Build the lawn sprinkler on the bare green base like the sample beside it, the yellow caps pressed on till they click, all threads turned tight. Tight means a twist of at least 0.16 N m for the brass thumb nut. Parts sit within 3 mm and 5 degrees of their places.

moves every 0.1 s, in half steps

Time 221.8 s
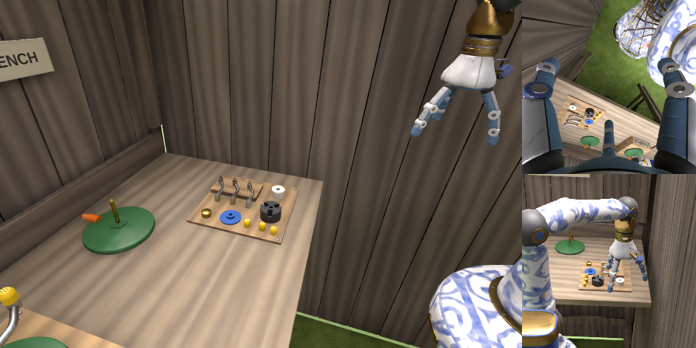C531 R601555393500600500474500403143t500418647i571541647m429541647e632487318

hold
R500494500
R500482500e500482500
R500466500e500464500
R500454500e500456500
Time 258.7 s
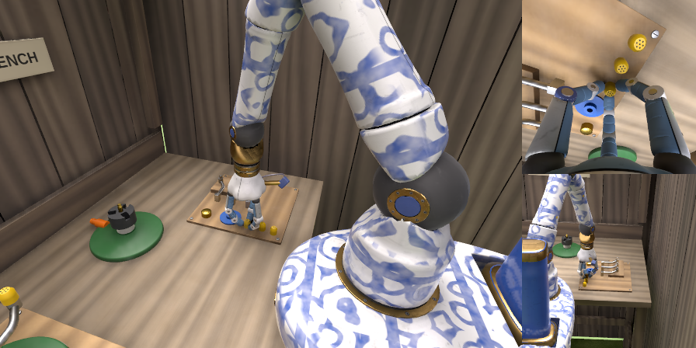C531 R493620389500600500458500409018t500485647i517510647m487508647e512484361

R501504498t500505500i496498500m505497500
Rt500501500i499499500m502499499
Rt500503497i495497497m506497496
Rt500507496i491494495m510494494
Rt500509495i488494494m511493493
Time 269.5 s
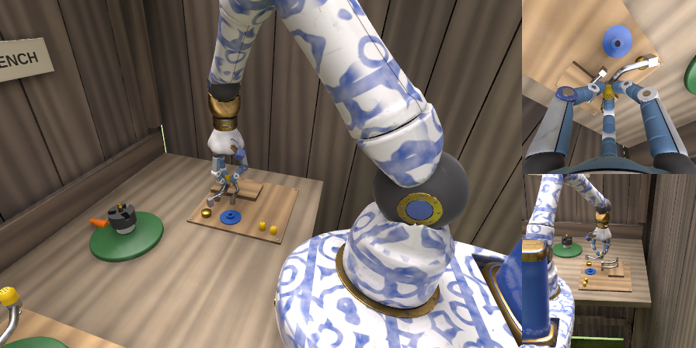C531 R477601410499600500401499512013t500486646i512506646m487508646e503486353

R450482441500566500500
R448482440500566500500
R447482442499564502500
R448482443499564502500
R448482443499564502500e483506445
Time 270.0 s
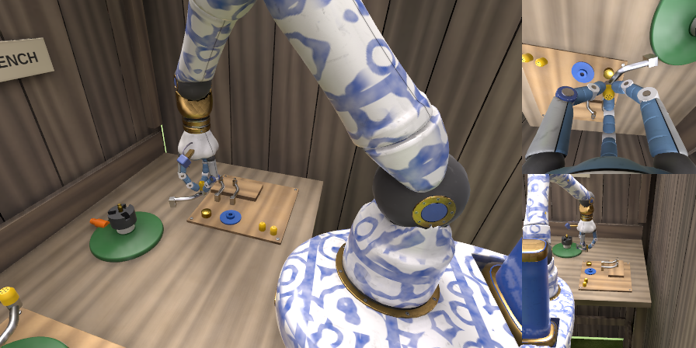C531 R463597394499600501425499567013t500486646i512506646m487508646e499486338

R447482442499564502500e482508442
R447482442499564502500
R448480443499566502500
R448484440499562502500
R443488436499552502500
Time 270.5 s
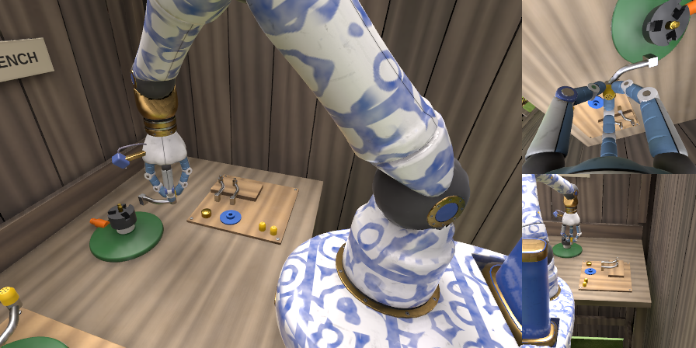C531 R448592378498600501476499597013t500486646i512506646m487508646e495488324

R450498444499536502500
R466512462500518500500
R482518481
R493512492
R498502499499500502500
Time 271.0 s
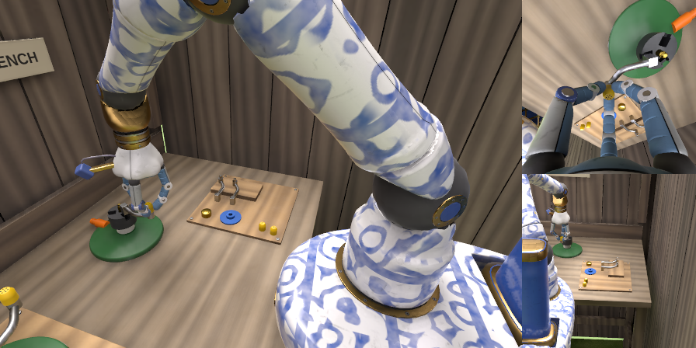C531 R440594369498600501493499600013t500486646i512506646m487508646e492492318

hold
hold
hold
R499500502500498500500
R497500503
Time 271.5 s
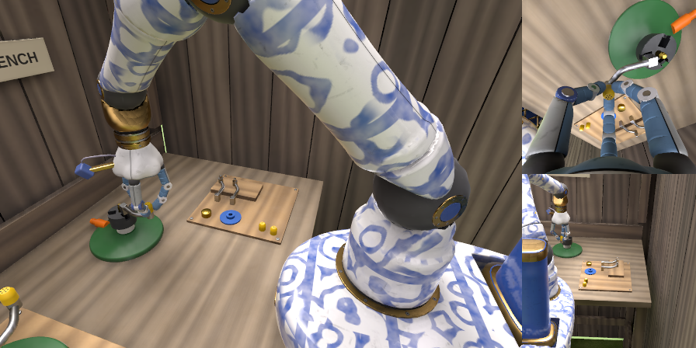C531 R440594369498600500492499600013t500486646i512506646m487508646e492492318

R495500503501498498500
R496500502
R499502502
R500506500
R500508500
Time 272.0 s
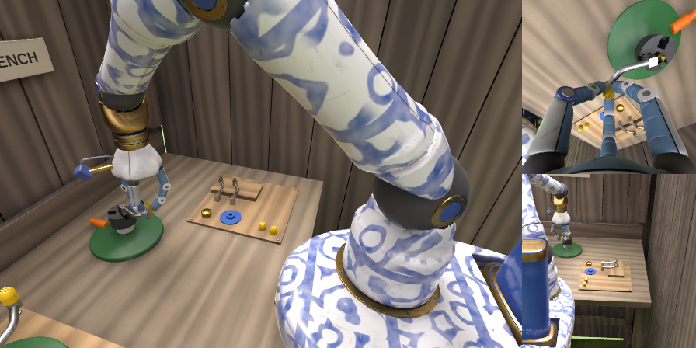C531 R439595369498600501492499600013t500486646i512506646m487508646e491493318

R500510500
R500508500
R500506500
hold
Rm509494495
hold
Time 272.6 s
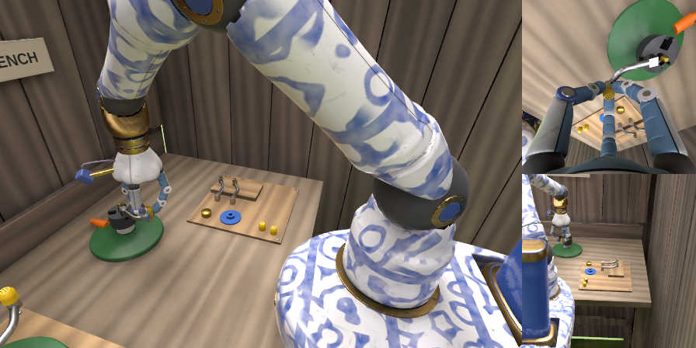C531 R439596369498600501492499600013t500486646i512506646m487507646e490493319

hold
hold
R500504500497500495500
R497512500494500488500
R497518500496500489500
R499520502496500492500
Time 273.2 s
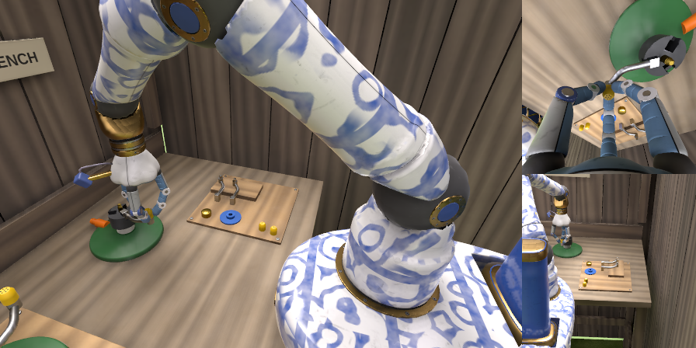C531 R439599369504600498492502600013t500486646i511506646m487507646e487497320

R503516500
R500512500
hold
hold
hold
Rt500503499i496498498m505498498
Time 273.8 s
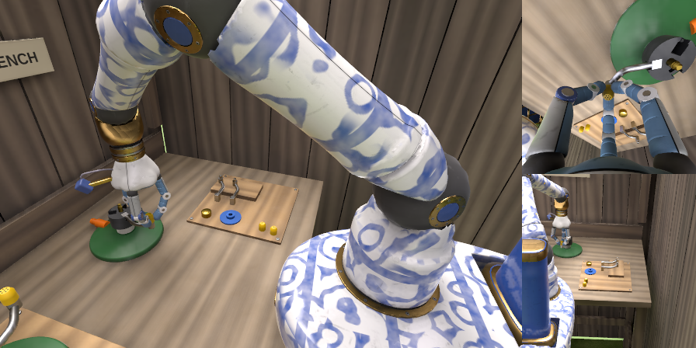C531 R439601369506600497492503600013t500485646i511506646m486507646e485499321

R502498501t500501500i499500500m501500500
R502496501t500499500i501500500m499500500
R500496500t500498500i501501500m499501500
R500496500t500498499i502501499m498501499e498504493
R500492500t500497499m498501499
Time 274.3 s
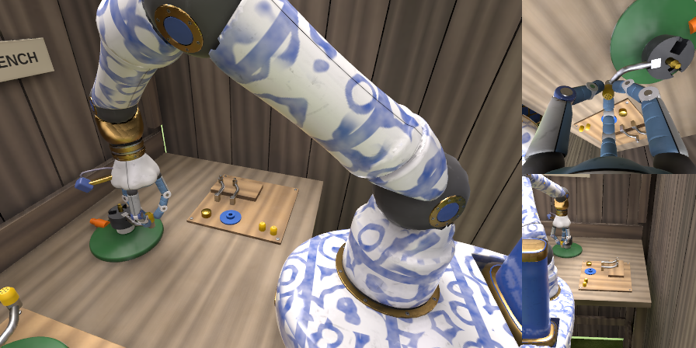C531 R439600369506600497492503600017t500483646i513507646m484508646e485499320

R500482500t500492500i509505500m493504500
R504468501t500492501i509506501m493505501
R523456506m495504501
R547454512t500497500
R575480519502500501500
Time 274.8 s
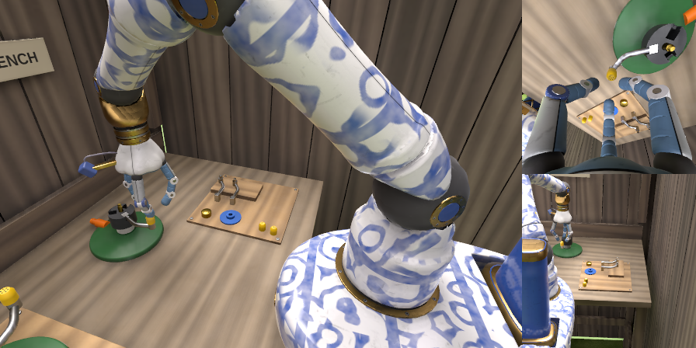C531 R444592371506600497492503600036t500474647i522513647m478513647e490493320

R594512524503500503500
R602526526
R605526526500500503500
R604526527500500503500e532474521
R604526527502500501500e527478524
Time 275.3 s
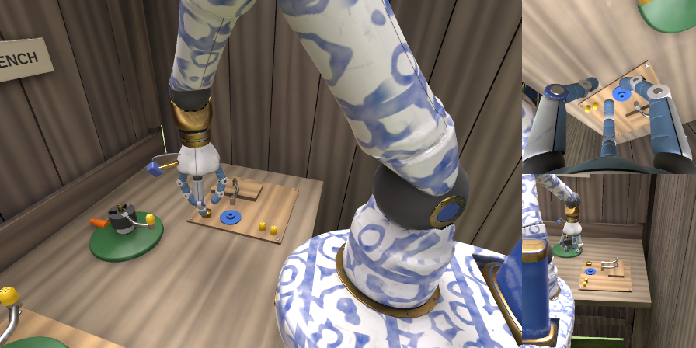C531 R471597378502600499492502600037t500474646i523513647m478513647e501483324

R602528526503500503500e528478533
R602528526e528480538
R598528525502500501500e523488542
R586528523
R560530515
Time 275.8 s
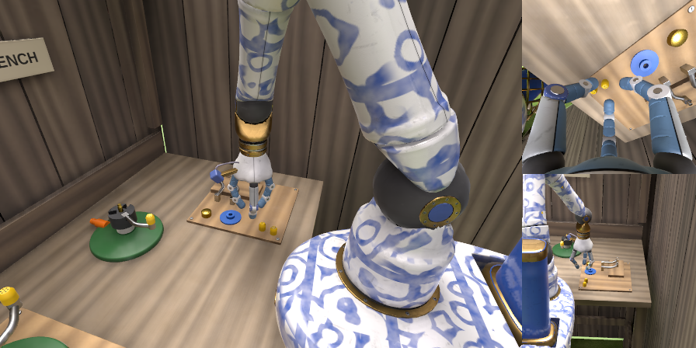C531 R498605385500600500491500600037t500474646i523513647m478513647e508479335

R532530508
R510518503
R502506501500500500500
hold
hold
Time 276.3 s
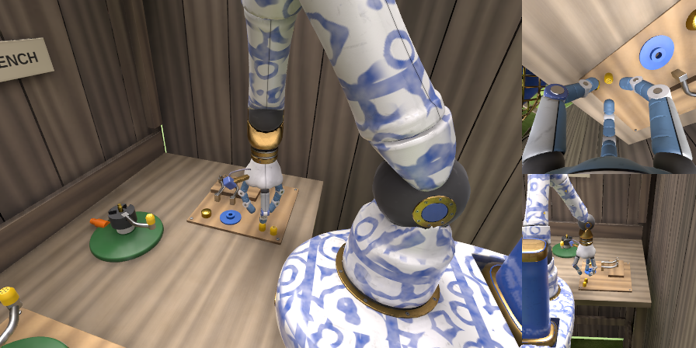C531 R502609386500600500492500600037t500474646i523513647m478513647e507480340

hold
R502516501t500505500i495497500m505497500
R504532501
R503540500i495497500m505497500
R501542498t500505500i495497500m505497500
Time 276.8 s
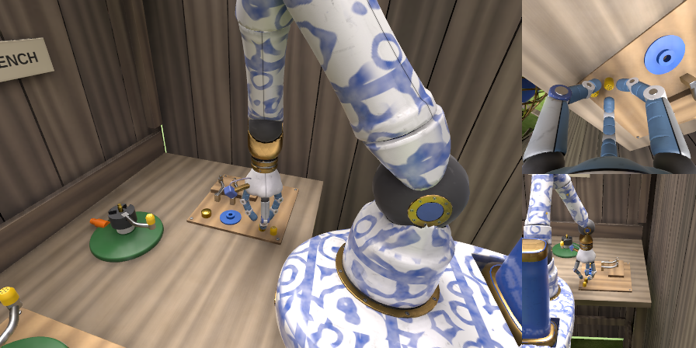C531 R502616386501600500492500600026t500479646i518510647m483510647e504483344

R502534501i495497500m505497500
R500522503t500505500i495497499m505497499
R500510500t500505500i495497499m505497499
Rt500505500i495497500m505497500
R500500500t500501499i498499499m503498499
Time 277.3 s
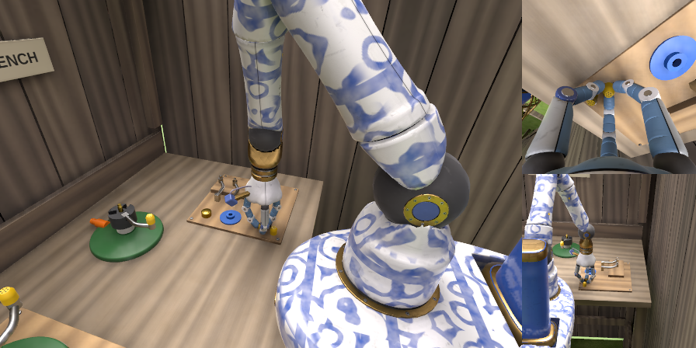C531 R503620386500600500491500600015t500484647i513508647m487508648e502485349

Rt500504497i493496496m507496496
Rt500507495i489494493m510494493
Rt500508496m511494494
R500498500
R499488504m510495495
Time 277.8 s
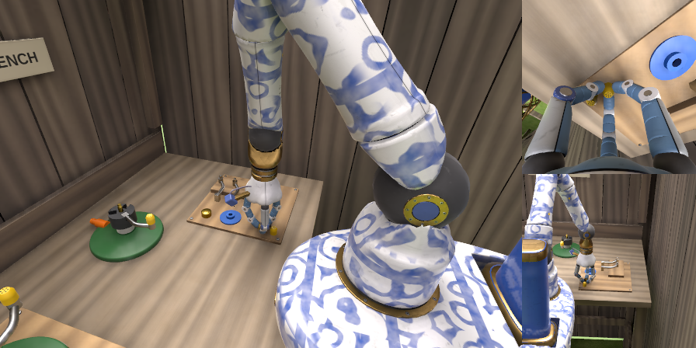C531 R502620386500600500491500600013t500484646i512507646m488507646e502485349

R496476512i491494495
R486470530
R477468551
R469470570
R463474581
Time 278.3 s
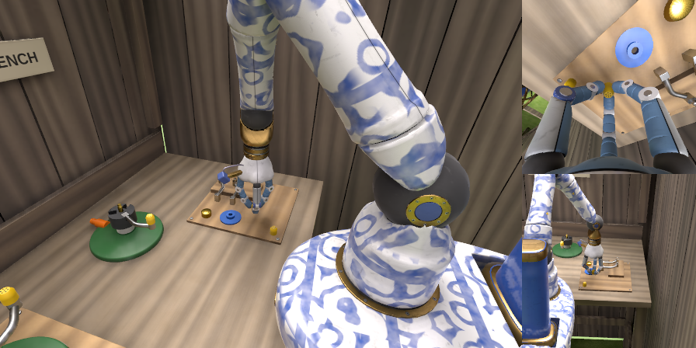C531 R496612399500600500492500600013t500484646i512507646m488507646e501486347

R462476585
R461478587e475534528
R462478585e475536531
R461478584
R464482579
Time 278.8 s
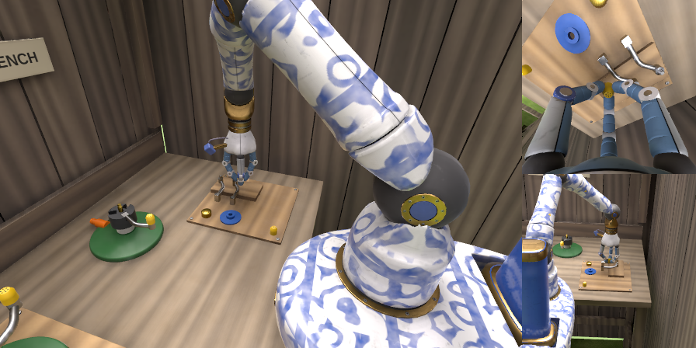C531 R487607420500600500492500600013t500484646i512507646m488507646e494495356

R469488570
R477498551
R485506531
R493504515
hold
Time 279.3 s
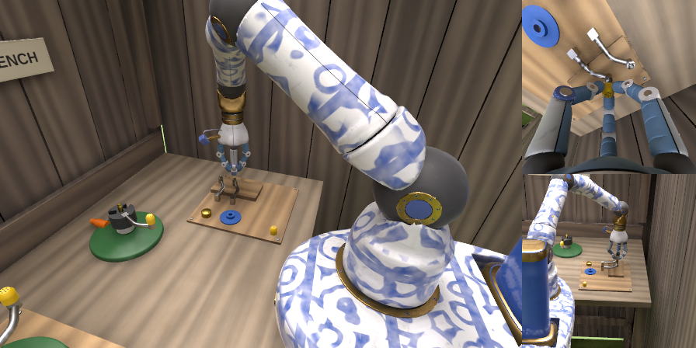C531 R481606432500600500491500600013t500484646i512507646m488507646e492502363

hold
hold
hold
R502508501m510494494
R503516503
R503516503
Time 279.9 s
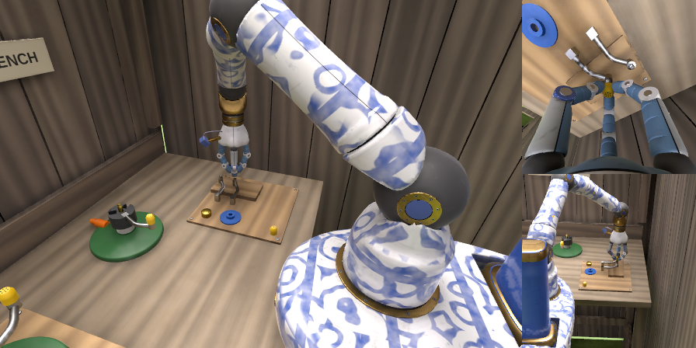C531 R481608432500600500492500600013t500484646i512507646m488507646e492502364

R502514501
R500516500
R500516500
R500514500
R500510500
